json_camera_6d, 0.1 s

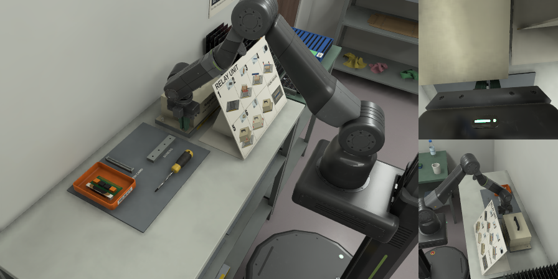R -92 -50 1367, -1 70 72, 86 37 -35, 7. Base. Camera 934, 5 -74 -68
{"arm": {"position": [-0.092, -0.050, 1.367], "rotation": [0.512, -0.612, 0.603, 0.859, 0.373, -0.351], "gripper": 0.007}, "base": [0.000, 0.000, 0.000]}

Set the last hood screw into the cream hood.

{"arm": {"position": [-0.092, -0.050, 1.367], "rotation": [0.512, -0.613, 0.602, 0.859, 0.374, -0.349], "gripper": 0.019}, "base": [0.000, 0.000, 0.000]}
